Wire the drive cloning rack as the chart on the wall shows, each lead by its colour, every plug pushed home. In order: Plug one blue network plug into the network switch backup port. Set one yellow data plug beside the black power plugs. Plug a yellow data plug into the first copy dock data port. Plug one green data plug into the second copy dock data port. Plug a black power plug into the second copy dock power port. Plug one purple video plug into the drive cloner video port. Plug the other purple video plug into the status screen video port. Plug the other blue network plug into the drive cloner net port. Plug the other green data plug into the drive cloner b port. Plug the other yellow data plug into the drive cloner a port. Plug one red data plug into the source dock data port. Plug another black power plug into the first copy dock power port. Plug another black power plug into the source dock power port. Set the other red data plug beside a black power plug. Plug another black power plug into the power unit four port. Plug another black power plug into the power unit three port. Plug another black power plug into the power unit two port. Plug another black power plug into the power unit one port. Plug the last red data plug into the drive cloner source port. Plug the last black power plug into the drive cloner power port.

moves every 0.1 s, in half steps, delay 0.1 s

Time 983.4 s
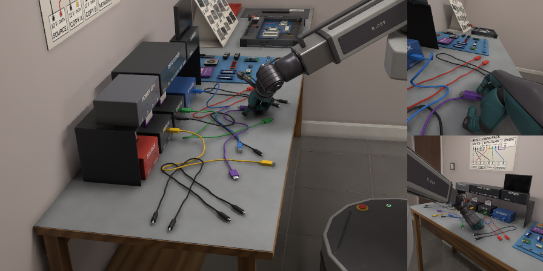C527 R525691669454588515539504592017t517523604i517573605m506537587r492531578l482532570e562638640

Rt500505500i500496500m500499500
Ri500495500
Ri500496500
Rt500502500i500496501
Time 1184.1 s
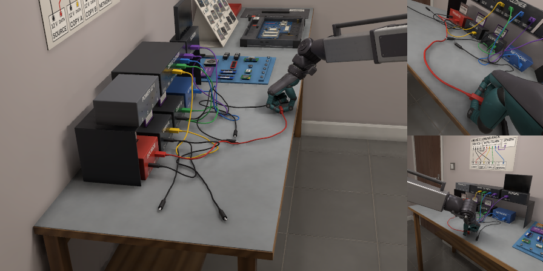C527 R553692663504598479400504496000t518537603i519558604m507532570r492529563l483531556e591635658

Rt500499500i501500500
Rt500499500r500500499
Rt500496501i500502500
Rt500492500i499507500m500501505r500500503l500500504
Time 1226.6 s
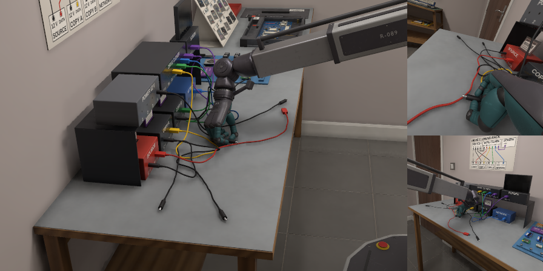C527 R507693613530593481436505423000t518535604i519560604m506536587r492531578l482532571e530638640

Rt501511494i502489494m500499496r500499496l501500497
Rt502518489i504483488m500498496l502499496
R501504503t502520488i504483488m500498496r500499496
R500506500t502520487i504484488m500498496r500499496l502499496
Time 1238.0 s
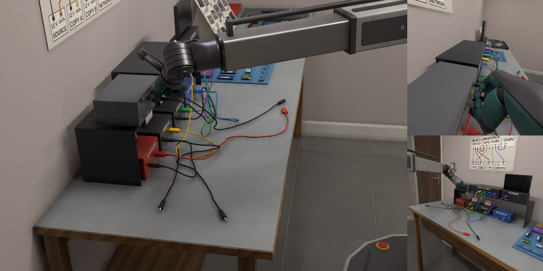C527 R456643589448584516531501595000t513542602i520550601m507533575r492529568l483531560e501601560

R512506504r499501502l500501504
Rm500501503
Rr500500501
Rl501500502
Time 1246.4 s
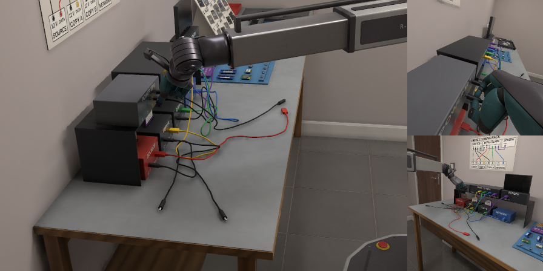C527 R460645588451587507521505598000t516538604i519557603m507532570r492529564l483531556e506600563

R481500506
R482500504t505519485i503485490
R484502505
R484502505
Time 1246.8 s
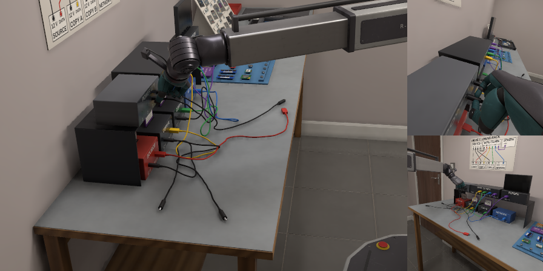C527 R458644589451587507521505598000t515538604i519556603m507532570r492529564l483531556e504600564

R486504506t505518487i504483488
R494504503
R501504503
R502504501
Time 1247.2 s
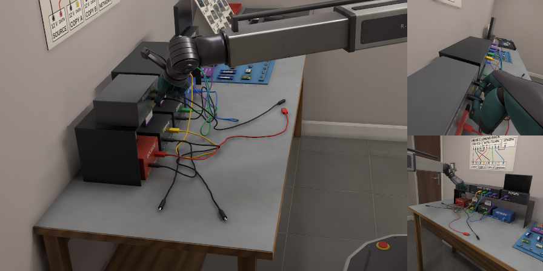C527 R458644589451587507521505598000t514538604i519557603m507532570r492529564l483531556e504600564

hold
hold
Rt502510494i502491495r500500499
Rt499500500i500501500r500500501l501500500
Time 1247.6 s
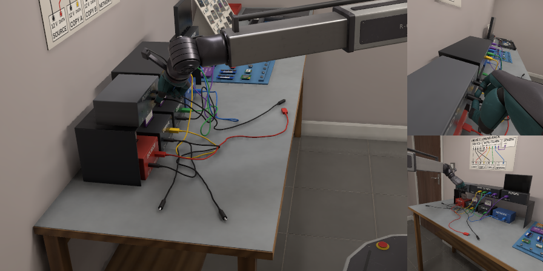C527 R458644589451587507521504598000t515538604i519557603m507532570r492529564l483531556e505600564

Rt500499500r499500500l499500500
R498502504r500500499l499500500
Rt500499500i499500500r500500499l500500501
Rt500498500l501500500
Rt500495499i499505501m500500501r500500501l501500501
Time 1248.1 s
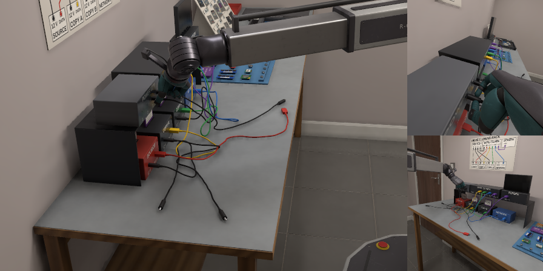C527 R459645589451587506521505598000t515536605i519559603m507532570r492529564l482531556e505600564

Rt501493501i499507502m500500503r500501507l500499505
Rt503494500i499508502m499502511r499501506l500500509
Rt502498500i499503501m500501508l500501507
R504494500m499503511r499501503l500501505
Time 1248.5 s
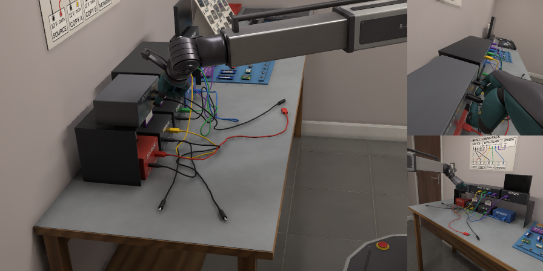C527 R458645589451587506521505598004t516530605i518565604m507532573r492529569l483530560e505600564

R514484496t500502499m500502507r500501503l500502507
R530474491i500499500m500503507r500501503
R548470487m500501503r500501503
R567478481500494500500m500501502r500500502
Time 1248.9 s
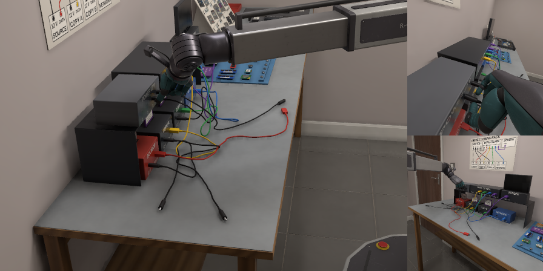C527 R460643588451587506521505598005t517530604i518566605m506535583r492531574l482531566e508597563

R583494477500486500500r500500502l500501502
R577508471500476500500
R553518465500468500500
R528526461499462497500m500500501l500500501
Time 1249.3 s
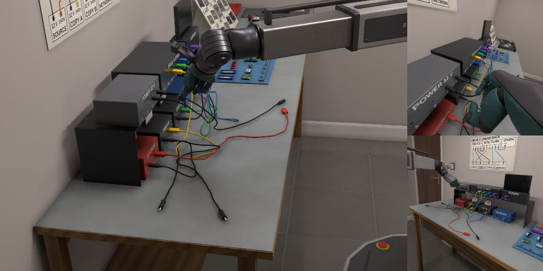C527 R477640582450587502511504599004t517531604i518565605m507536586r492531578l482532570e526596561

R518528462499460497500
R514526462499460497500
R513526464501460498500
R513526464501460498500
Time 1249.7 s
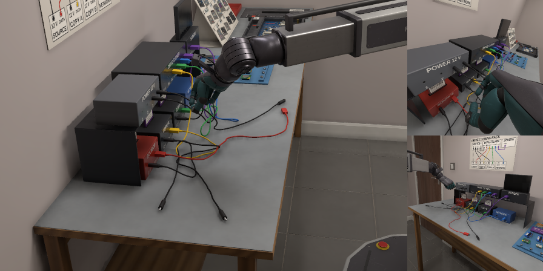C527 R482645573453588488483504598004t517531604i518565605m507536587r492531578l481532570e537600560

R514526465498460499500
R514526465498460499500
R514526465501460498500
R513526464501460498500
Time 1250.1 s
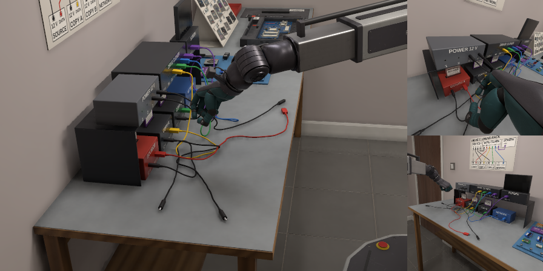C527 R485651564459588476455504589004t517531604i518565605m507536587r492531578l481532570e545605561

R513526464501460498500
R513526464499460497500
R513526464499460497500
R513526464500458500500
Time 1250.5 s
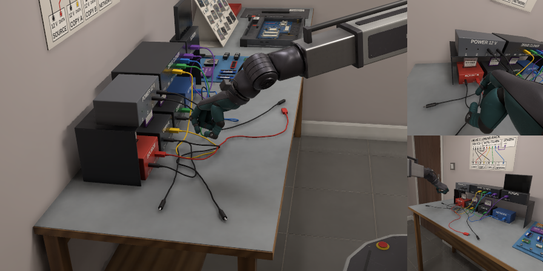C527 R489657555469589467432504573004t517531604i518565605m507536587r492531578l481532570e549609562

R513526464500458500500
R513526464501460498500
R513526464501460498500
R513526464501460498500
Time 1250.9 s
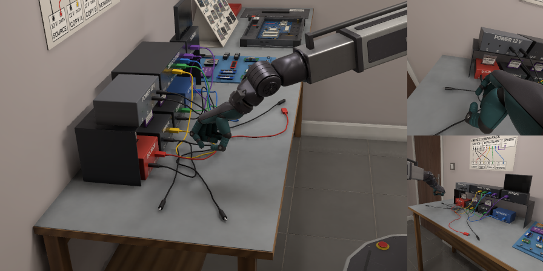C527 R492663547481590461413503550004t517531604i518565605m507536587r492531578l481532570e551613564

R513528464499460497500
R512528461499460497500
R512526461500460500500
R512526461500458500500
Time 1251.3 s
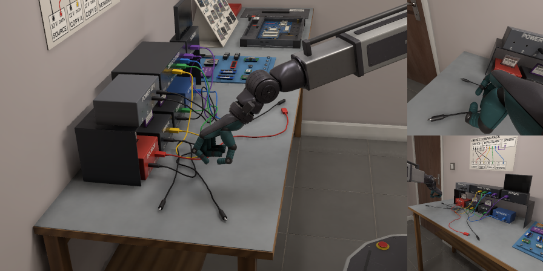C527 R495668539492590458404504526004t517531604i518565605m507536587r492531578l481532570e550618564

R514526462501458498500
R513526464501460498500
R511526463500460500500
R510526465500462500500
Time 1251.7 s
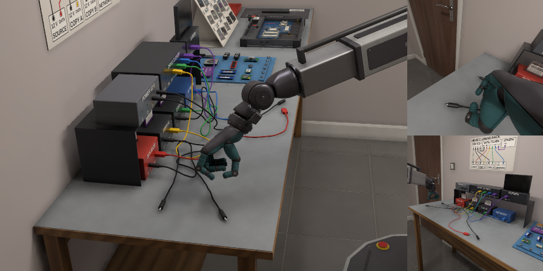C527 R499674530506591460400504494004t517531604i518565605m507536587r492531578l481532570e547623563

R510528469501466498500
R508532477499476497500
R504538488498488499500
R501532498498494499500
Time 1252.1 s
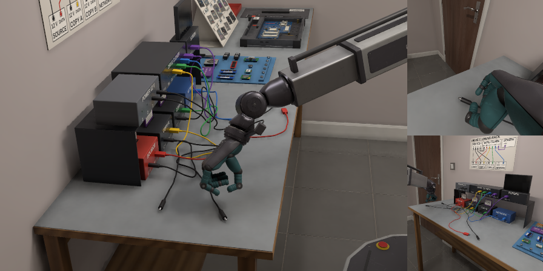C527 R501681523515592463404504471004t517531604i518565605m507536587r492531578l481532570e542628561

hold
R499502502500500500500
hold
hold
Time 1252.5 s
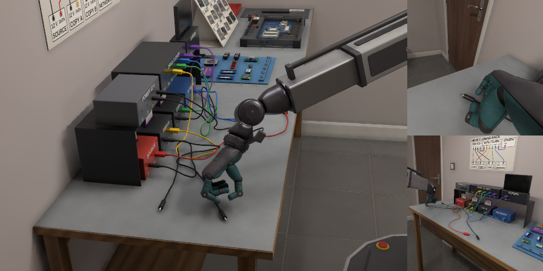C527 R502685523517591463405504468004t517531604i518565605m507536587r492531578l481532570e541631561

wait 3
R493506496498504499500t500496500i499503500
R490516490498506499500
R488526489501506498500i500503500
R491530491501504498500
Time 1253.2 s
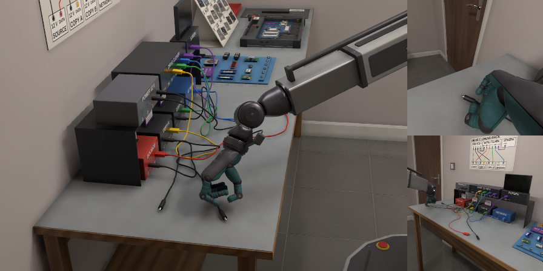C527 R501686521516591462405504470008t517529603i518567605m507536587r492531578l481532570e541633560

R496530495
R500524500
R501512503
hold
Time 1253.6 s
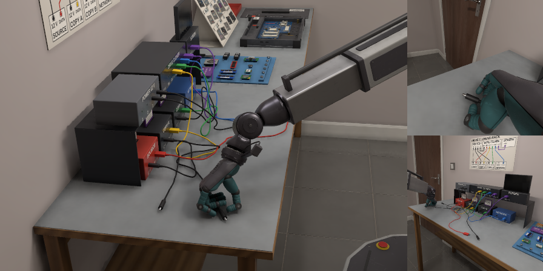C527 R499692520516591462404505472009t517527604i518568604m507536587r492531578l481532570e539638558

Ri499500502
hold
R501504503t501501501
Rt501505501i500497501
Ri500496500
Rt500504500
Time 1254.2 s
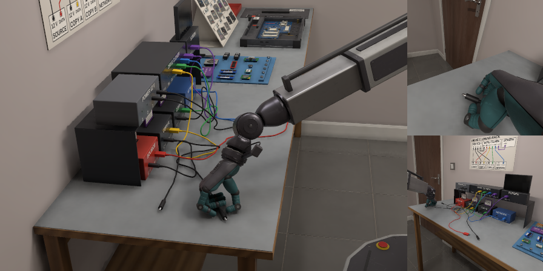C527 R499692520515591462404504472007t518530604i518567605m507536587r492531578l481532570e540638558

Ri500496500
Rt499501499i500496500
Rt500501499i500496500
Rt500502500i500496500
Rt500503500i500496500
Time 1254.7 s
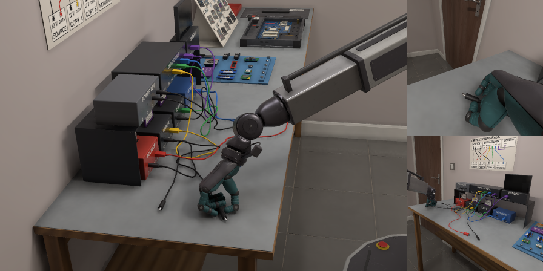C527 R499692520515591462404505472001t517533604i518563604m507536587r492531578l481532570e539638558

Ri500496500
Rt500503500i501496500
Rt500503500i500499500
Rt500502499i500497499
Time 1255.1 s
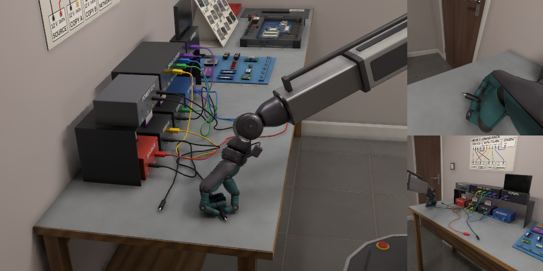C527 R499692520516591462404505472000t518535604i519559604m507536587r492531578l481532570e540638558

Rt501509494i502491494m500499497r500499496l501500497
Rt502516489i504484489m500498496l502499496
Rt502517489i504484489m500498496r500499496
Rt501515491i502487492m500498496r500499496l502500496
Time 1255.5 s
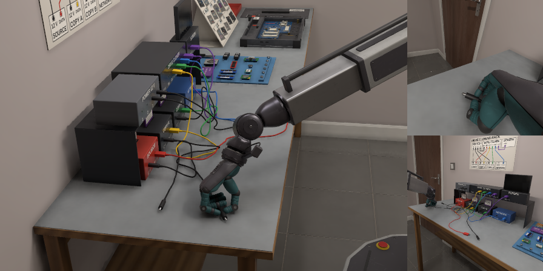C527 R499693520516591462404505472000t518536603i520557602m507535585r492531576l482532568e540638558

Rt502516491m500498496r500499496l502500496
Rt502518489i503486492m500498496r500499496
R499504502t502519487i503485489m500499496r500499496l501499496
R499506502i503484489m500499496r500499496l500499496
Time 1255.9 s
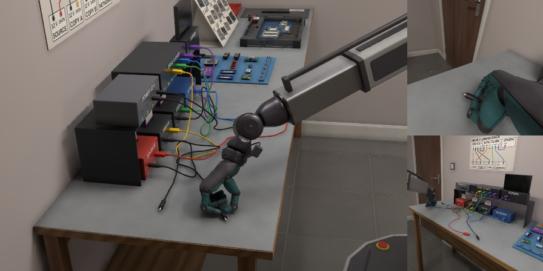C527 R500692520516591462404505472000t518537604i520556602m507533580r492530572l484531563e540638558

R499508502m500499496r500499496
Rm500499496r500499496l500500497
Ri503485490m500500496r500500496
hold
hold
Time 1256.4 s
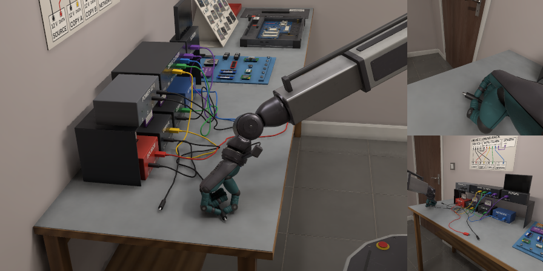C527 R500693520516591462404505472000t518537604i520556602m507532573r492528566l483530558e539638558

R499494502m500501498r500500497
R498480504500502500500
R494466511499510502500t502517487i502486491m500500497
R491456518497518501500t502513491i502490495r500500497l500501499
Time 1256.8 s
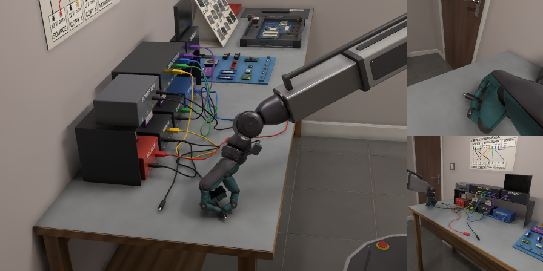C527 R499690520515591462404505473000t517537604i520556602m507532571r492528565l483531557e540637558

R488458527498526499500t502509493i501494497
R482462533500534500500i501494497
R480462537500538500500t502511492i502492495l501500501
R479462539500538500500t501513491i502489494r499500500
